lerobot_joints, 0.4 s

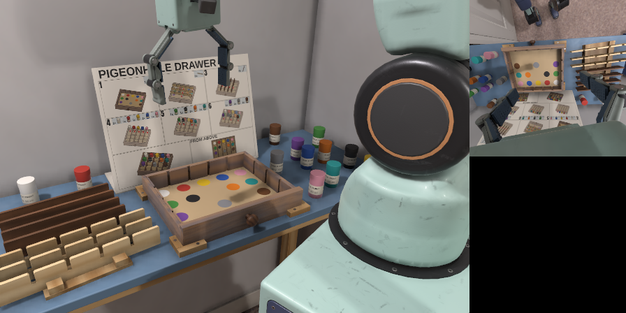R joints 4 12 -7 110 -2 57 -3, 448 -90 288, 1 -5 -100, 12 99 -5, 138. Torso joints 405. Camera -44 377 489, 57 -69 -44, -76 -65 2
{"j1.pos": 3.9, "j2.pos": 11.9, "j3.pos": -7.3, "j4.pos": 110.3, "j5.pos": -1.5, "j6.pos": 56.7, "j7.pos": -3.1, "grip.pos": 100, "t1.pos": 405.0}

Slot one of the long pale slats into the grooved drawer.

{"j1.pos": 10.5, "j2.pos": 14.1, "j3.pos": -0.5, "j4.pos": 109.4, "j5.pos": 0.5, "j6.pos": 56.7, "j7.pos": -4.1, "grip.pos": 100, "t1.pos": 404.5}
